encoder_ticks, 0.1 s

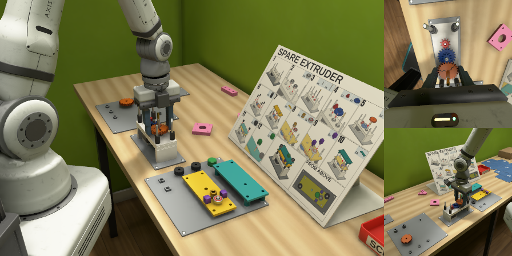R joints 27 20 133 0 26 -63, 391 -173 77, 0 0 -100, 59 -81 0, 50. Torso joints 489. Base. Camera -485 -404 568, 87 14 -48, 16 -99 0
2360,2280,3564,2044,2345,1330,50,489,0,0,2048

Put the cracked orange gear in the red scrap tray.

2360,2264,3563,2044,2362,1330,44,489,0,0,2048
